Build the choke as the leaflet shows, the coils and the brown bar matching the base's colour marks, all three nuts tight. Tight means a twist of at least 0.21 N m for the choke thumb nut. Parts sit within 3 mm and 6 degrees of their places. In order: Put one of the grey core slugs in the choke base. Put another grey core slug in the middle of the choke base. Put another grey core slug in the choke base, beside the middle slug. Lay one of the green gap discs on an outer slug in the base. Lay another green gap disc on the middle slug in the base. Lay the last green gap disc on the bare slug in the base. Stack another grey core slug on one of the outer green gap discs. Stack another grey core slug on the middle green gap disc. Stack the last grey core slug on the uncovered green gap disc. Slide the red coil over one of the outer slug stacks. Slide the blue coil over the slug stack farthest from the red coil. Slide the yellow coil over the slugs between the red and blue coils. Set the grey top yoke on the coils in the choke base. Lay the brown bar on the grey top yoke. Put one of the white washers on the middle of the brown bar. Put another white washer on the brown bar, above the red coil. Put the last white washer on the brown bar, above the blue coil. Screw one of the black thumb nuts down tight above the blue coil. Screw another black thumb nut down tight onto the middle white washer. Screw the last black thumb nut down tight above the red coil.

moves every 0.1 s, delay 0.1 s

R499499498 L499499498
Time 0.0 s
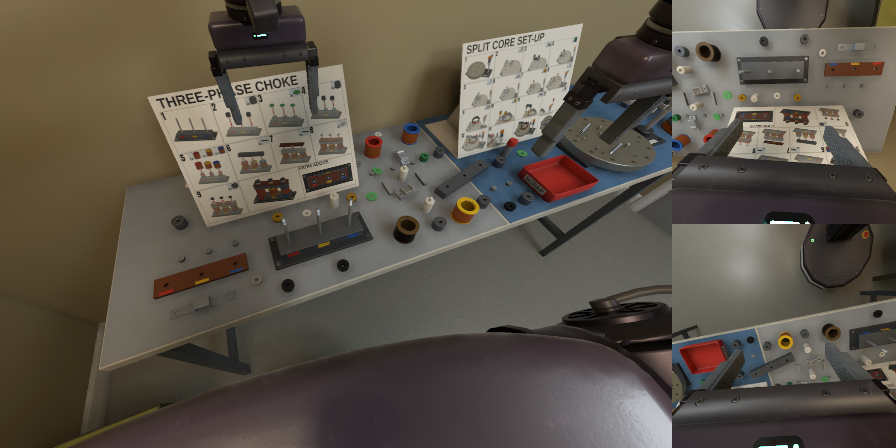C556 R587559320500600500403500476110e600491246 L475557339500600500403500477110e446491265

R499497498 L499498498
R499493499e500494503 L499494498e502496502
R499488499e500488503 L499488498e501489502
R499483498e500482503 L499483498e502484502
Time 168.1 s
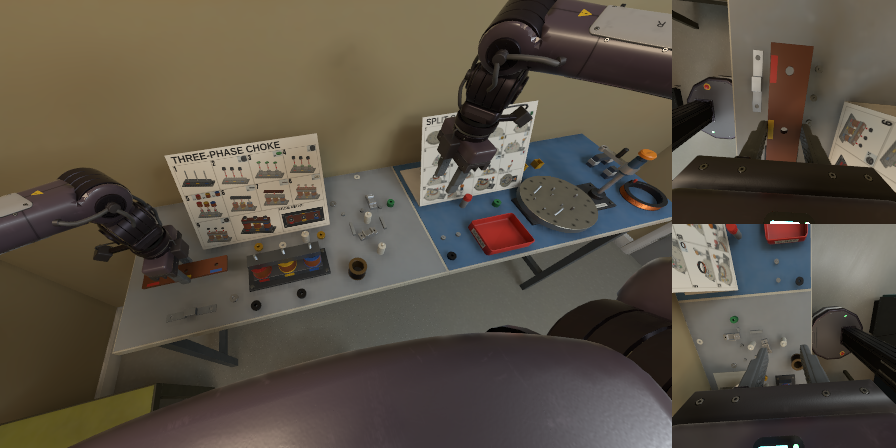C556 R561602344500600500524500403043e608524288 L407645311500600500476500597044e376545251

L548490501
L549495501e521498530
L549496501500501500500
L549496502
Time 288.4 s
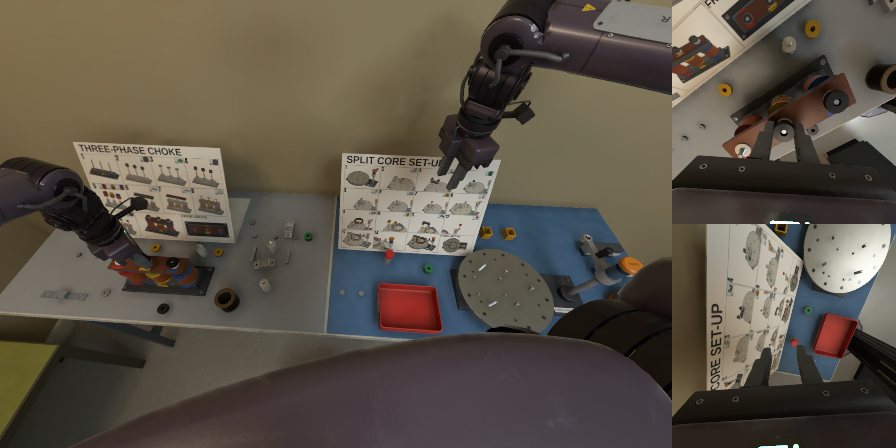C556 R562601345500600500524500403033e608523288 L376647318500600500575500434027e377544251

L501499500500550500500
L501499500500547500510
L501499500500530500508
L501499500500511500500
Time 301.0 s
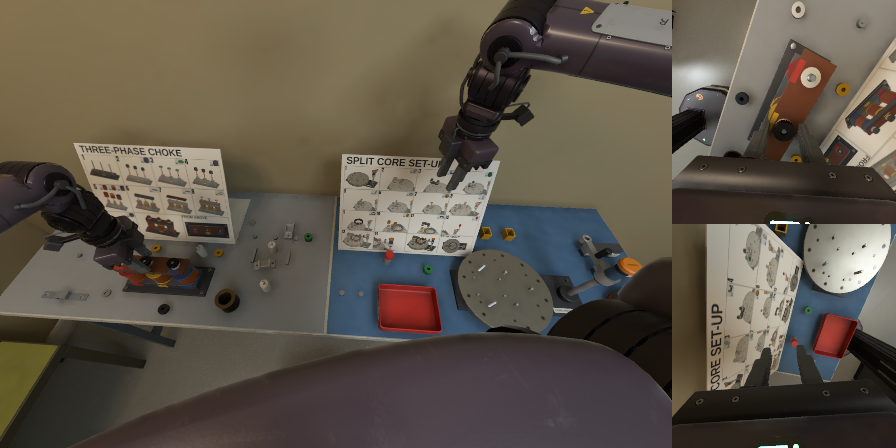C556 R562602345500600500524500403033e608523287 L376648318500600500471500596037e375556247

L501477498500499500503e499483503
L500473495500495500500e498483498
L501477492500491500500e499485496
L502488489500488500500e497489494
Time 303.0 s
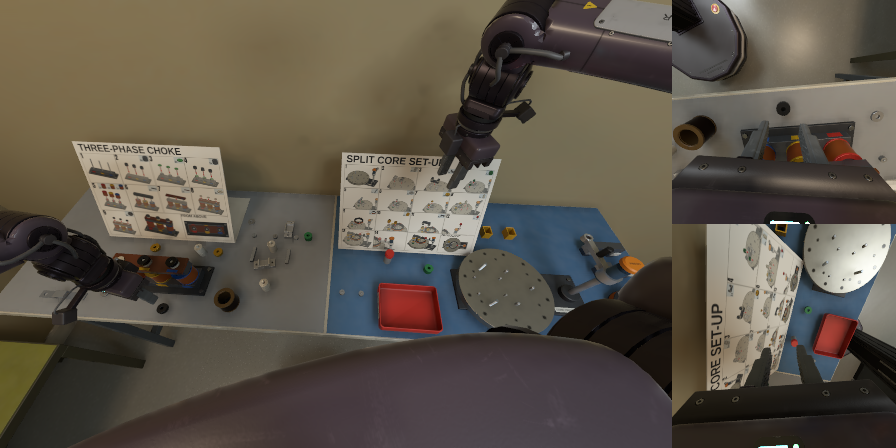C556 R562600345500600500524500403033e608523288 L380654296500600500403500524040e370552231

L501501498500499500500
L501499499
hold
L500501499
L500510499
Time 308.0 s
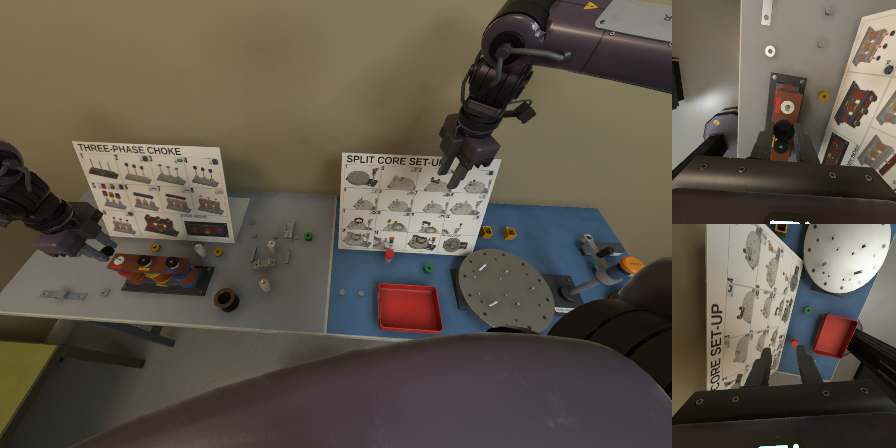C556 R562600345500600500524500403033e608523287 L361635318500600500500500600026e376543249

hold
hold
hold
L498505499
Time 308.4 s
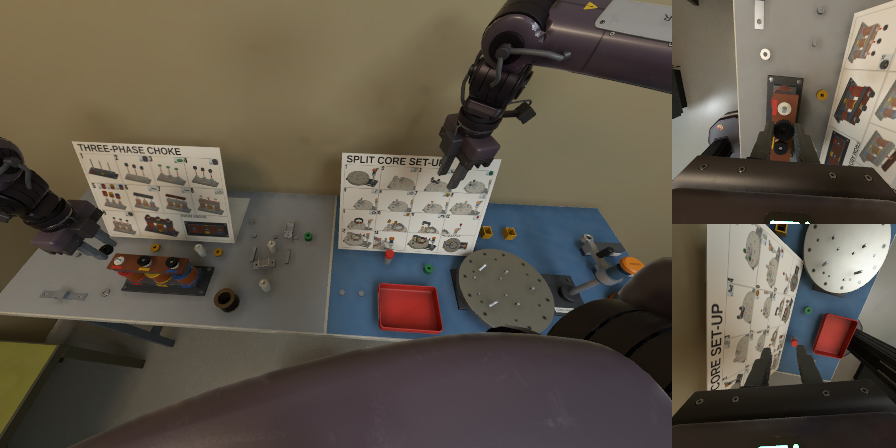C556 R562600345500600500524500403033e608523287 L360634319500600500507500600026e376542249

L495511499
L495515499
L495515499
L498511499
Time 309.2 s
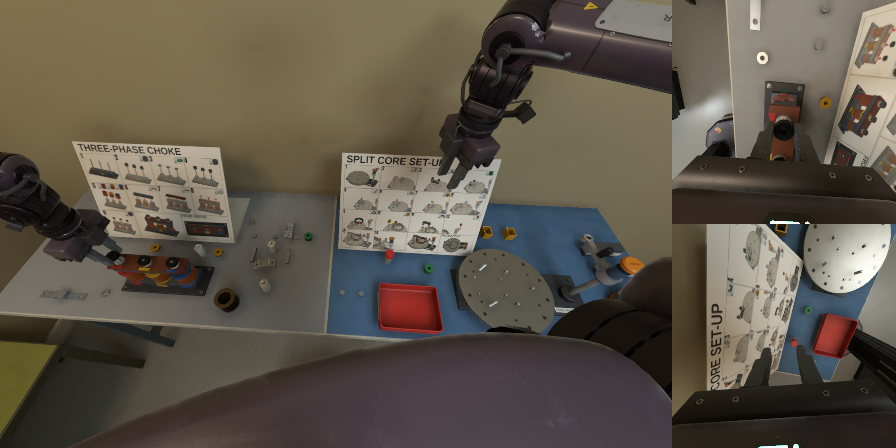C556 R562600345500600500524500403033e608523287 L357644319500600500507500600026e377547252

L500503499500504500500
L500501499500523500500
L501501500501543500500
L501501500501551500500
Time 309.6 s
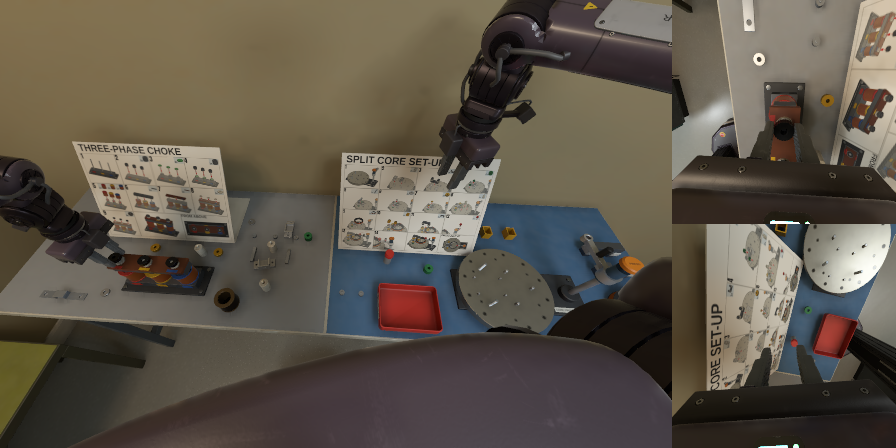C556 R562601345500600500524500403033e608523288 L357645319500600500522500598026e377547253

L501501500500553500500
L501501500500553500500e501502504
L501501500501553500500
L501501500501553500500e501502502
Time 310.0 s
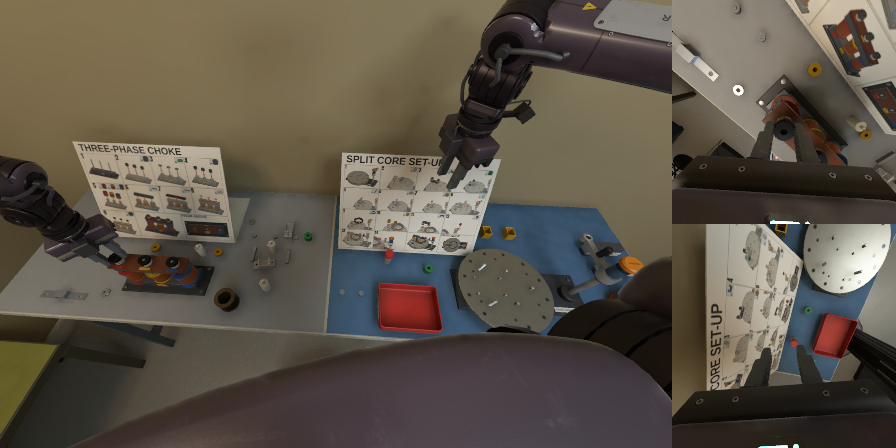C556 R562601345500600500524500403033e608523288 L357645319500600500585500553026e378546254

L501501500500553500500
L501501500500553500500e503500505
L501501500500554500500e501504503
L502501500500553500500
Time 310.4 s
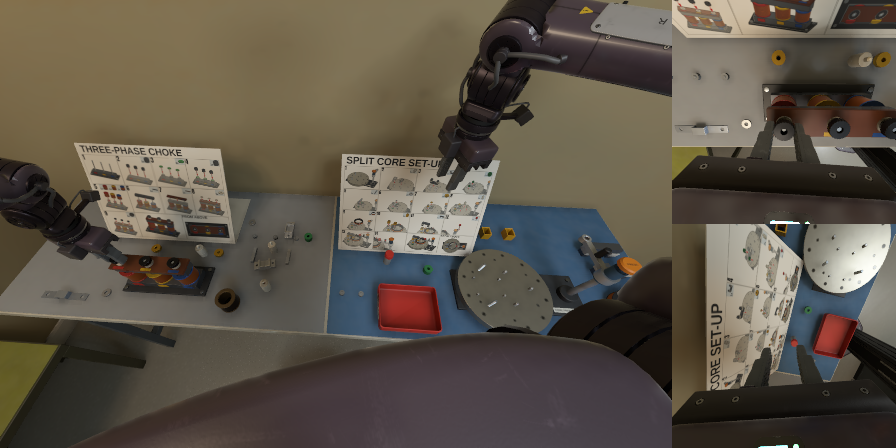C555 R562601345500600500524500403033e608523288 L357646319500600500597500475026e378545254

L502501500500553499500e502501505
L502501500500554499500
L502501500500550500500
L502501500500531500500
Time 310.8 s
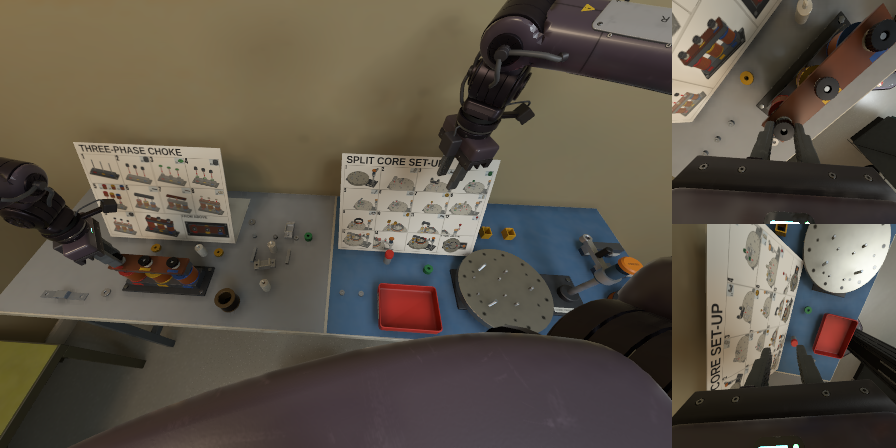C556 R562601345500600500524500403033e608523288 L357646319500600500557500418026e378545254

hold
hold
hold
L502501500500500499510
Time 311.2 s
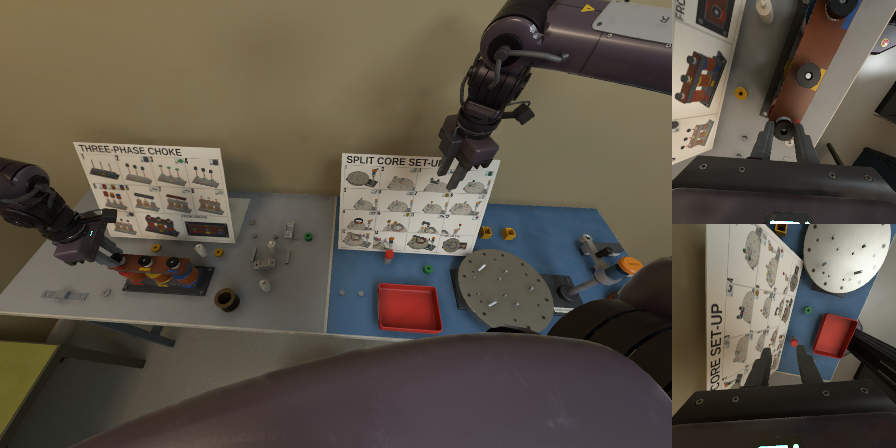C556 R562601345500600500524500403033e608523288 L357646319500600500522500403026e378544254

L502501500500500499509
hold
L502501499500496500500
L501499498500478500500
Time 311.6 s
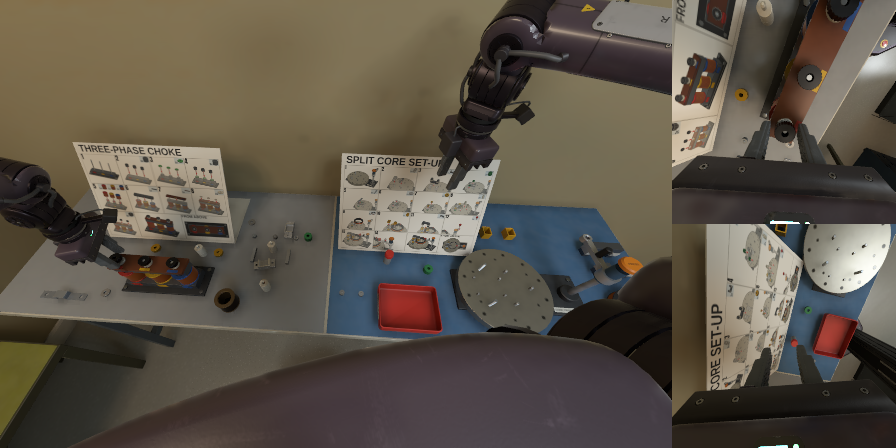C556 R562601345500600500524500403033e608523288 L357646319500600500522500403036e379544255

L501498498500460500500
L501498498500452500500
L500499498500450500500
L500500498500449500500
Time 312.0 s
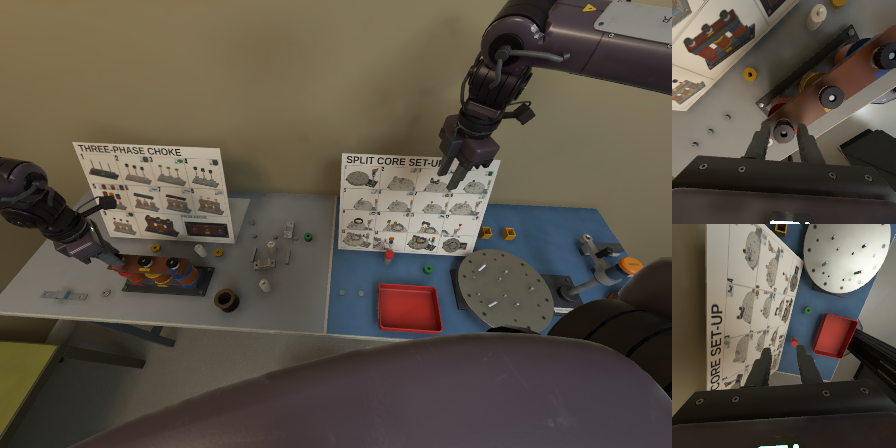C556 R562601345500600500524500403033e608523287 L357646319500600500575500433035e378547253

L501500499500449500500
L501499499500450500500
L501499498500450500500
L501499498500449500500
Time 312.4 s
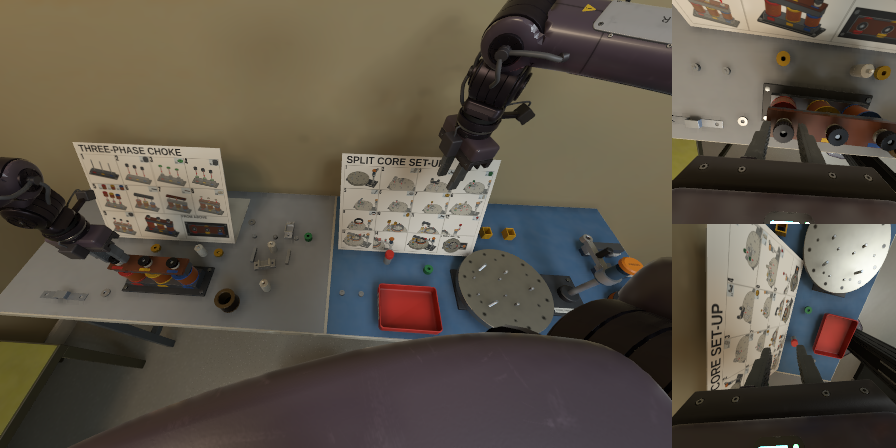C556 R562601345500600500524500403033e608523287 L357646319501600500600499506035e377550252

L501499499500449500500
L501499499500450500500
L500499499500450500500
L500500498500450500500
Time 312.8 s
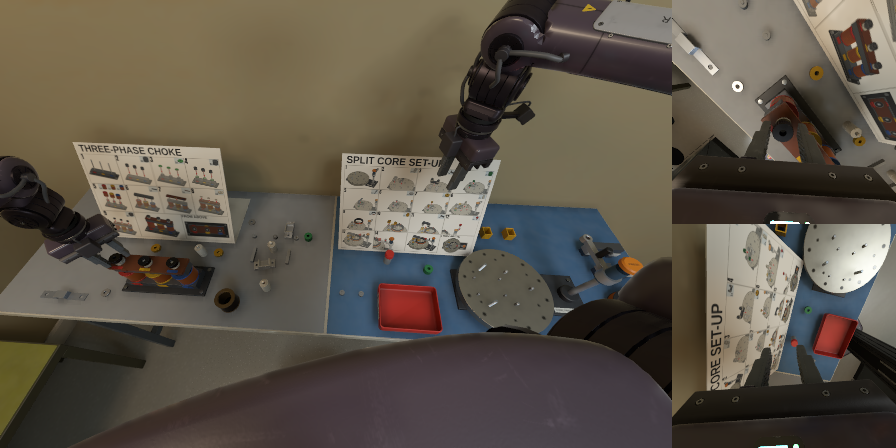C556 R562601345500600500524500403033e608523287 L357646319500600500573499568035e377554251

L501500498500450500500e501500506
L501499499500450500500
L501498500500450500500e503500506
L501499498499449500500
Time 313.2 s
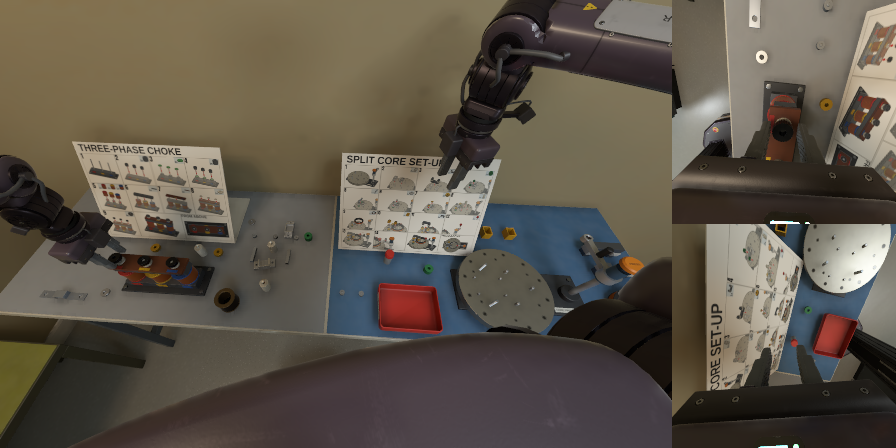C556 R562601345500600500524500403033e608523287 L357646319500600500495500600035e377554251

L501499499500449500500e502500506
L501500498500450500500
L501498499500450500500e503501503
L501499498500449500500e502499505
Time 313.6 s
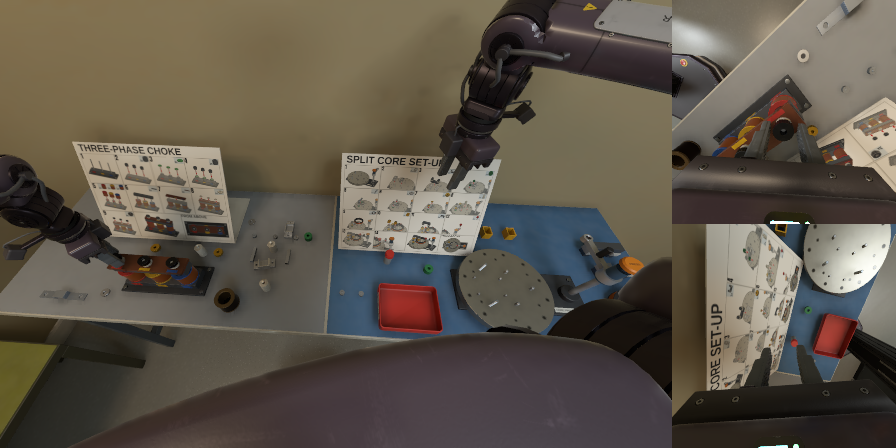C556 R562601345500600500524500403033e608523287 L357646319500600500426500567035e377555251

L501499499500449500500
L501499498500450500500e502501504
L500499498500450500500
L500499499500450500500e503501505
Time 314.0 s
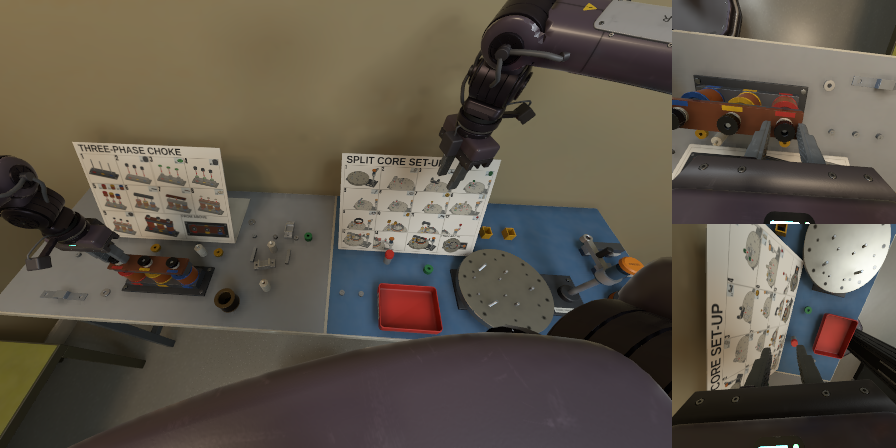C556 R562601345500600500524500403033e608523287 L357646319500600500400500496035e377555251

L501500498500449500500e502500506
L501498500500449500500
L501499499500450500500e503500505
L501500498500450500500
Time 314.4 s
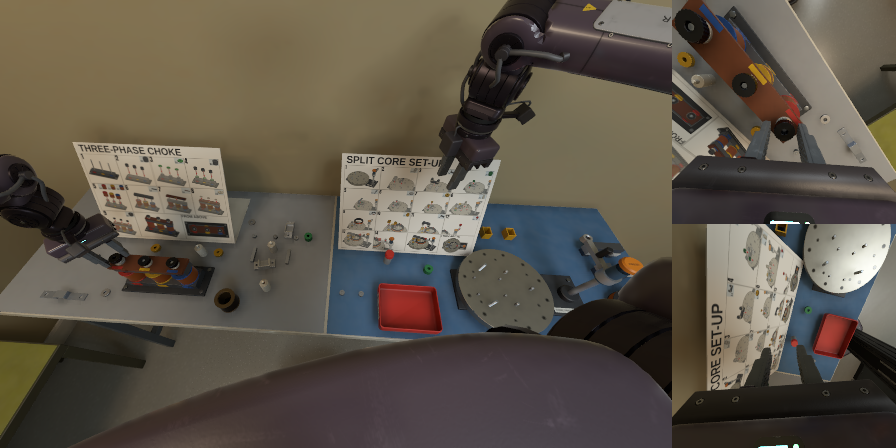C556 R562601345500600500524500403033e608523287 L357646319500600500433500426035e377555251

L501498499501453500477
L501500498500471500500
L501499498500489500500
hold
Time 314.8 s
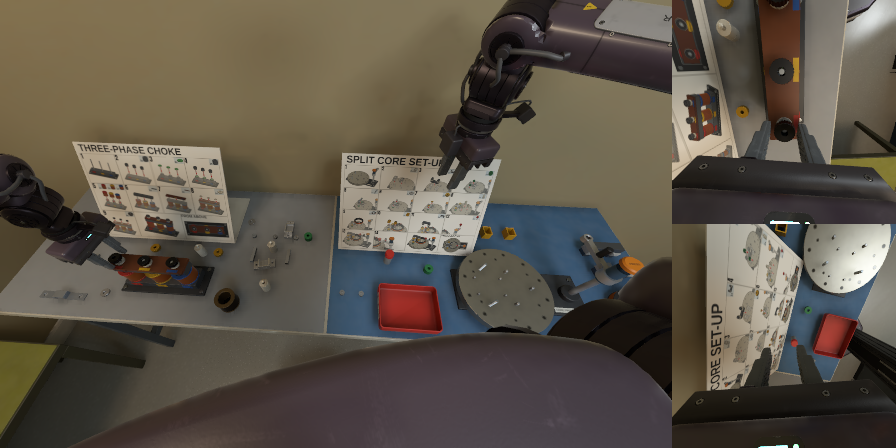C556 R562601345500600500524500403033e608523287 L357646319500600500481500402030e377556251

hold
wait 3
L501499499501522500500
L501499499501544500500e501493505
L501499499500550500500
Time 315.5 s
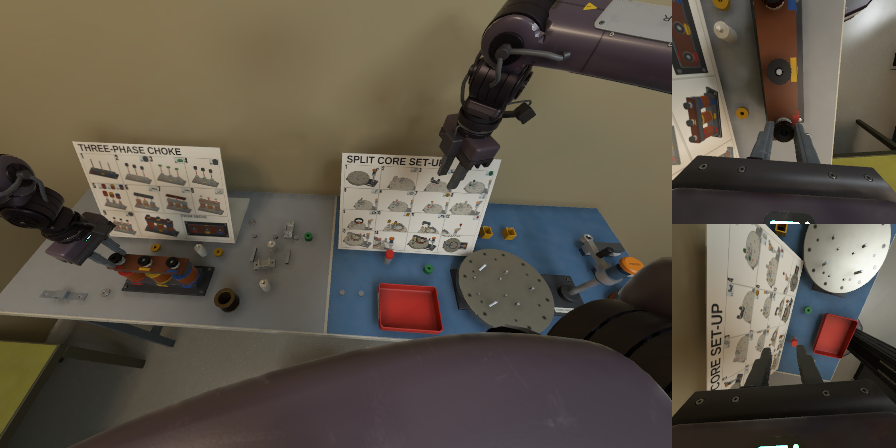C556 R562601345500600500524500403033e608523287 L357646319500600500469500405026e377556251

L501499499500550500500
L501499499500550500500
L501499499500551500500
L501499499500551500500
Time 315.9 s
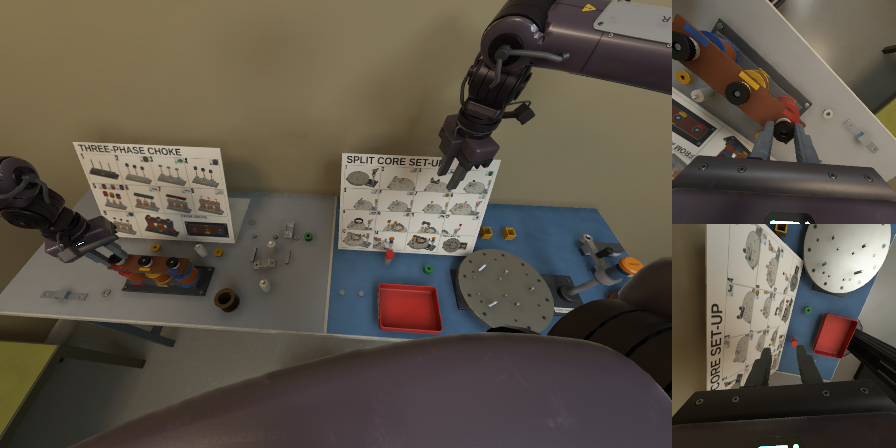C556 R562601345500600500524500403033e608523288 L357646319500600500416500446026e377553252

L501499499500550500500e503493507
L501499499500550500500
L501499499500551500500
L501499499500551500500
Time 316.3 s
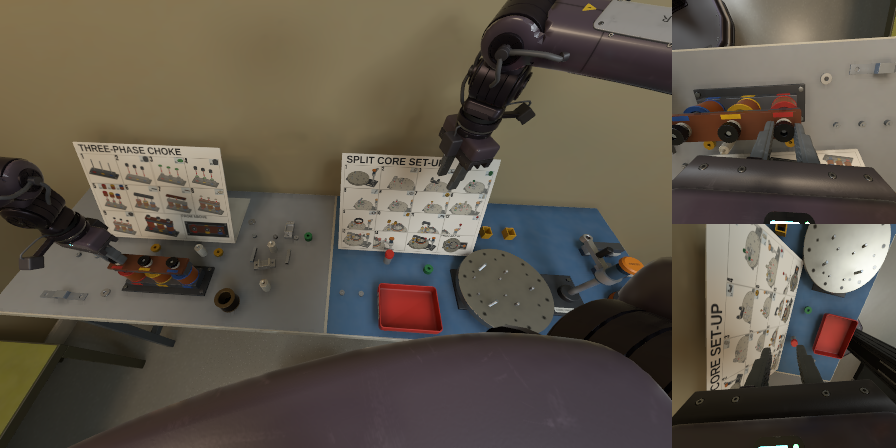C556 R562601345500600500524500403033e608523288 L357646319500600500402500521026e377550252

L501499499500550500500e503492507
L501499499500550500500
L501499499500550500500
L501499499500551500500e501501504
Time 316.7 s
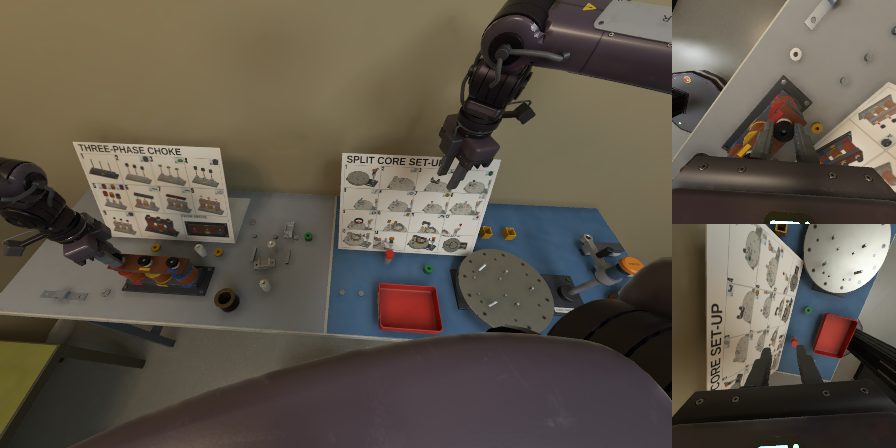C556 R562601345500600500524500403033e608523288 L357646319500600500445500584026e378546253

L501499499500551500500
L501499499500550500500e502503504
L501499499500550500500
L501499499500550500500e501501504
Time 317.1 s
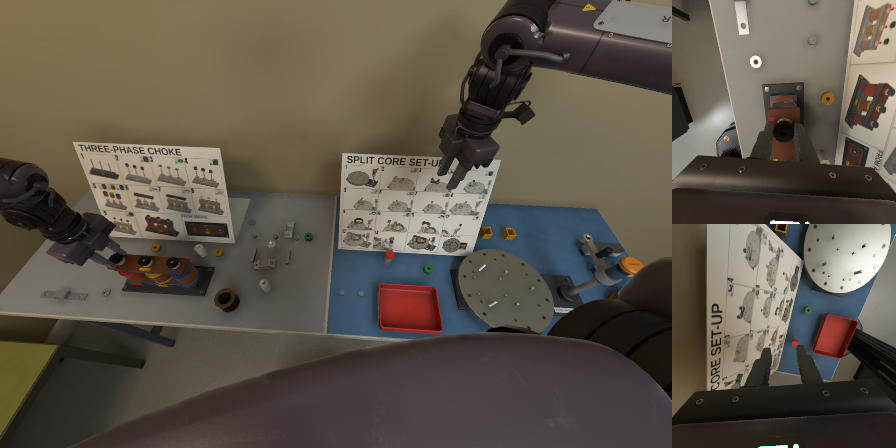C556 R562601345500600500524500403033e608523287 L357646319500600500521500598026e378546253

L501499499500551500500
L501499499500551500500e502503504
L501499499500551500500
L501499499500550500500e503501505
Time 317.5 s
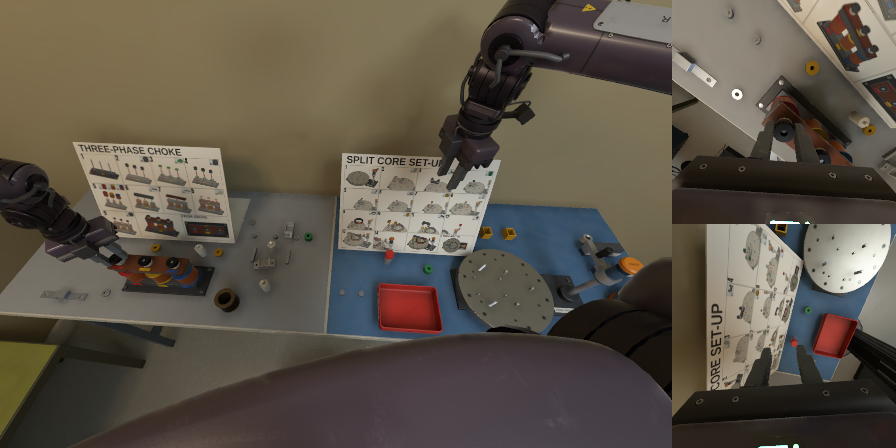C556 R562601345500600500524500403033e608523287 L357646319500600500589500546026e378546253

L501499499500550500500e502504504
L501499499500550500500
L501499499500550500500e501503504
L501499499500551500500
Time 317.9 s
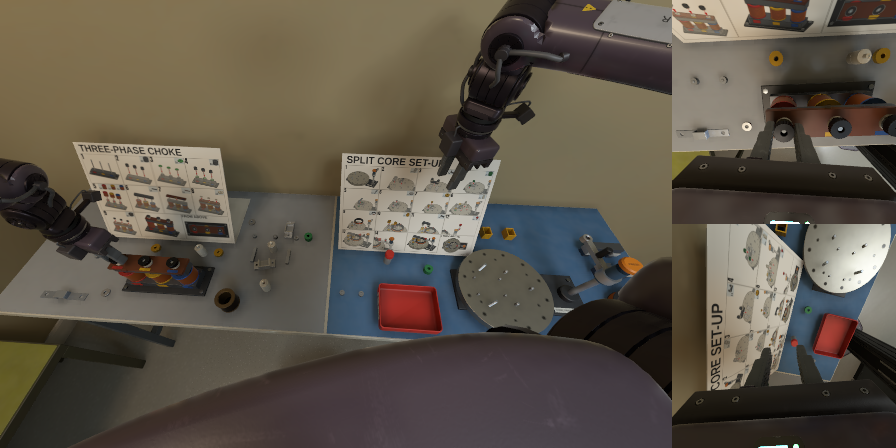C556 R562601345500600500524500403033e608523287 L357647319500600500596500471026e378546253

L501499499500551500500e502499505
L501499499500551500500
L501499499500547500510
L501499499500529500509
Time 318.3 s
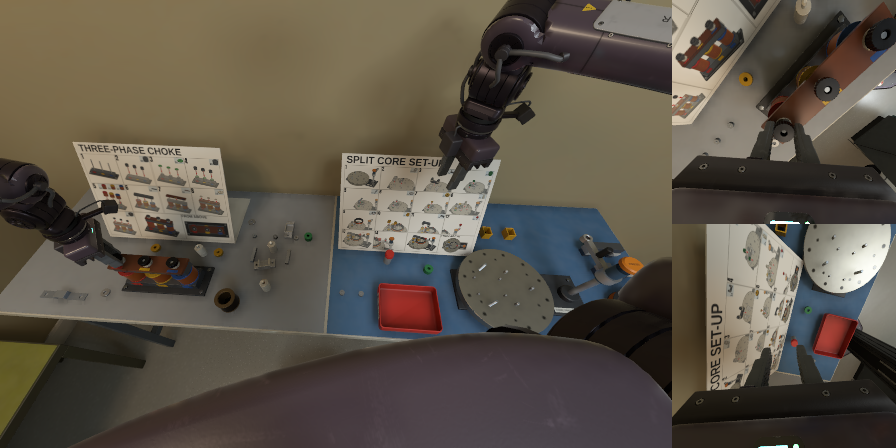C556 R562601345500600500524500403033e608523287 L357646319500600500556500417026e378545254

L501499499500510500500
L500499499500502500500
L500499498
hold
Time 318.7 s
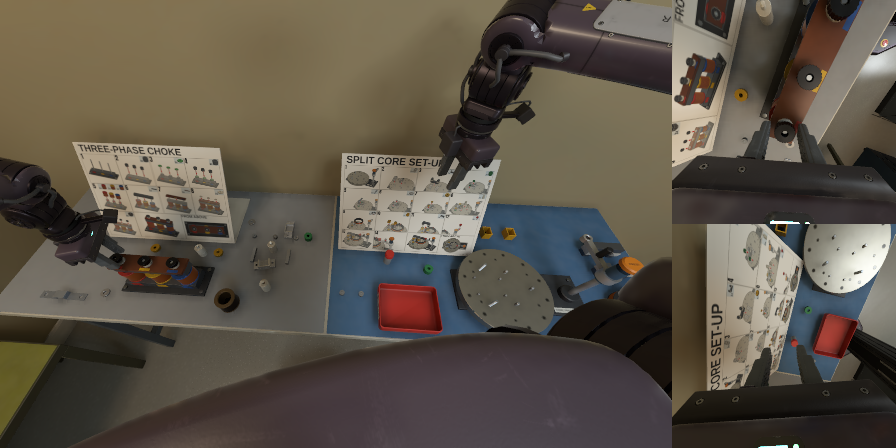C556 R562601345500600500524500403033e608523287 L357646319500600500522500402036e378544254

hold
hold
hold
L501499499500478500500
L501499499500457500500
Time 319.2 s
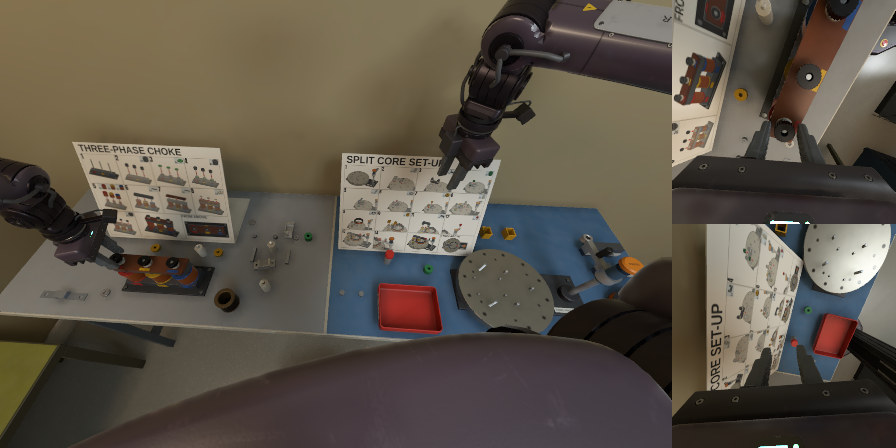C556 R562601345500600500524500403033e608523287 L357646319500600500522500402035e378544254

L501500498500450500500
L500500498500449500500
L500499498500450500500
L501499499500450500500
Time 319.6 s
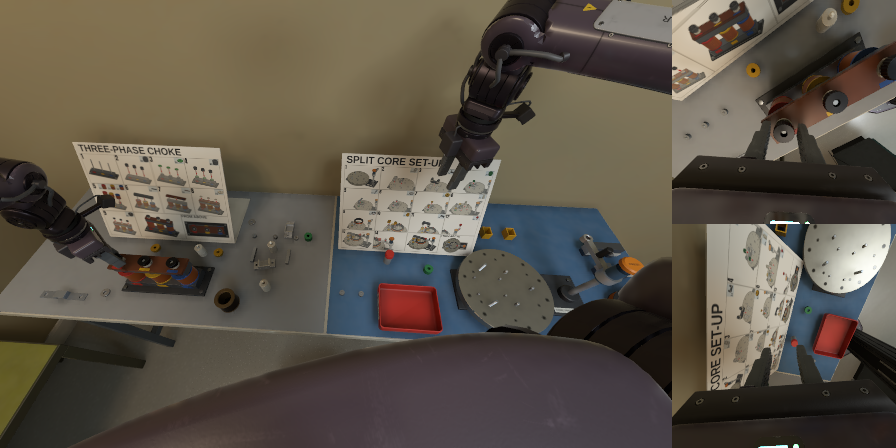C556 R562601345500600500524500403033e608523287 L357646319500600500581500442035e378548253

L501499499500449500500
L501499498500450500500
L501499499500450500500
L501499499500449500500
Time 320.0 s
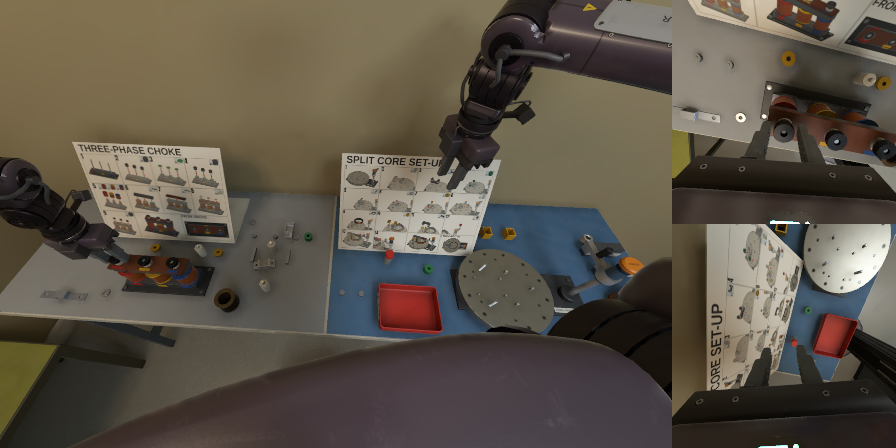C556 R562601345500600500524500403033e608523287 L357646319501600500599499515035e377551252

L501499498500449500500
L500499499500450500500
L501499499500450500500
L501500498500450500500e502500504
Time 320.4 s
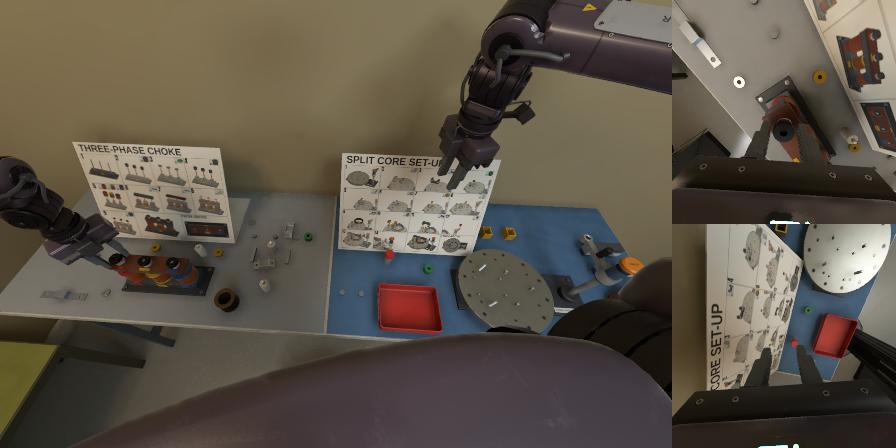C556 R562601345500600500524500403033e608523287 L357646319501600500559499581035e377555251

L501499498500450500500
L501498499500449500500e502498506
L501500499499449500500
L501499500500450500500
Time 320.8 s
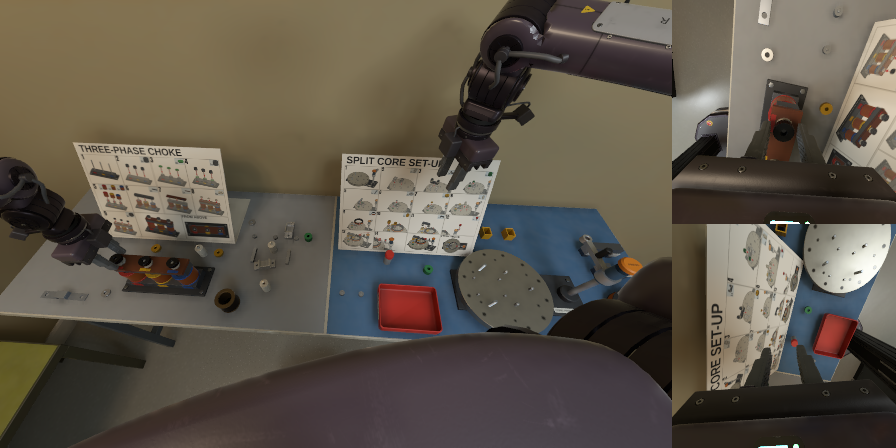C556 R562601345500600500524500403033e608523287 L357647319500600500485500599035e377555251

L501499498500450500500e502499503
L501499498500450500500
L501498499500449500500e503500504
L500500498500449500500
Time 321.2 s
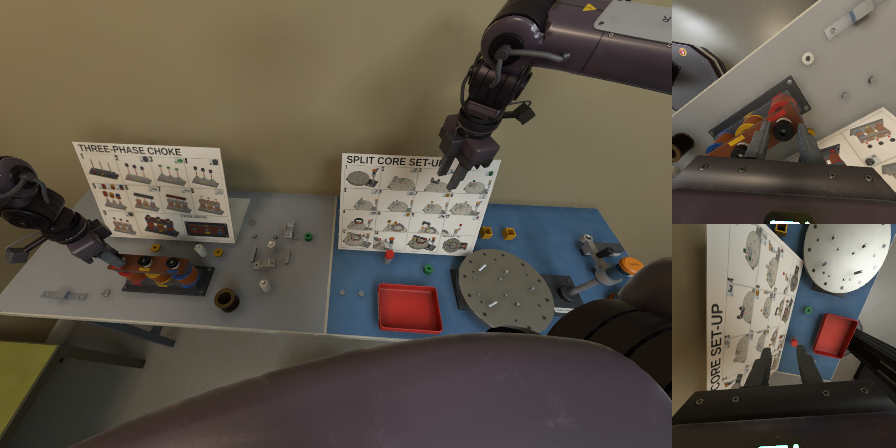C556 R562601345500600500524500403033e608523287 L357646319500600500420500560035e377555251

L501499499500450500500e503501504
L501499498500449499500
L501498499500450500500e503499504
L500500498500450500500
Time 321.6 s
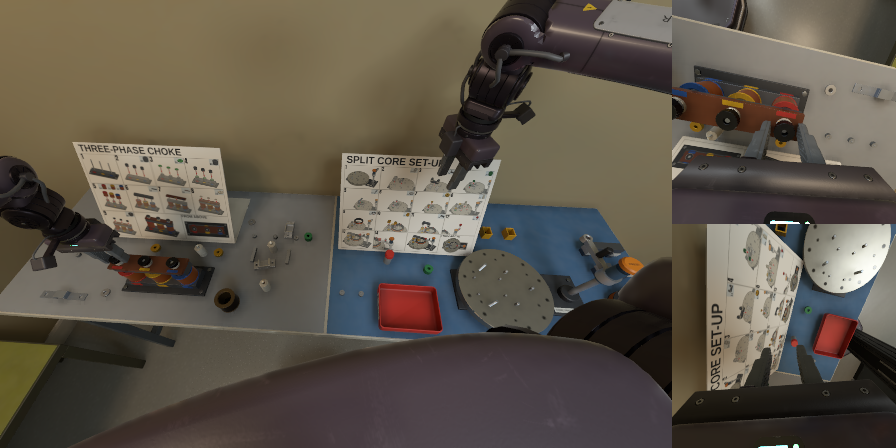C556 R562601345500600500524500403033e608523287 L357646319500600500401500485035e377555251

L501499499500449500500e503501504
L501499498500449500500e502498505
L501499499500450500500
L501499499500453500477
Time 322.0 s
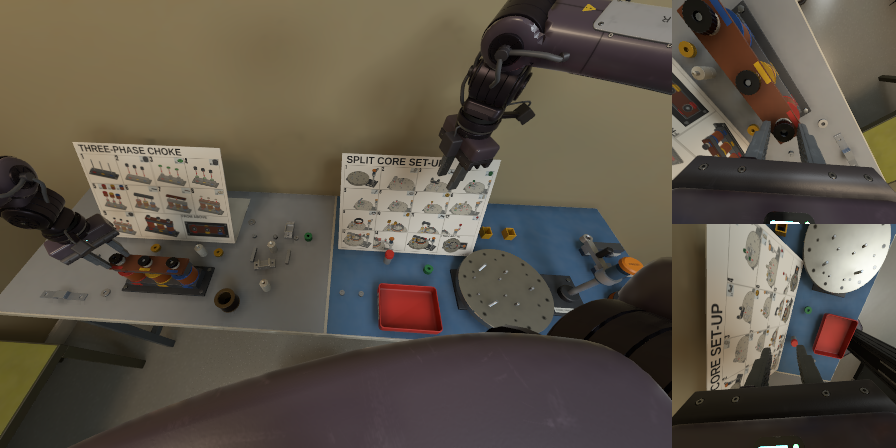C556 R562601345500600500524500403033e608523287 L357646319500600500440500420035e377555251

L501499499500471500500
L501499498500490500500
hold
hold
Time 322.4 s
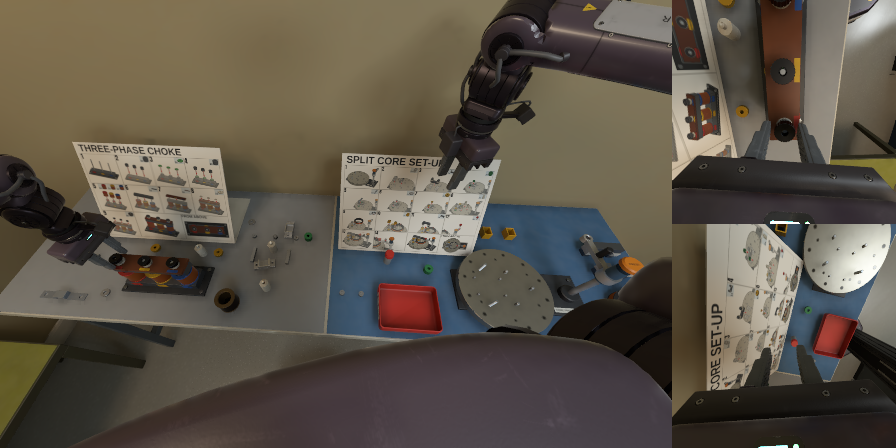C556 R562601345500600500524500403033e608523287 L357646319500600500481500402035e377556251

hold
hold
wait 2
L501499499501521500500
L501499499501543500500
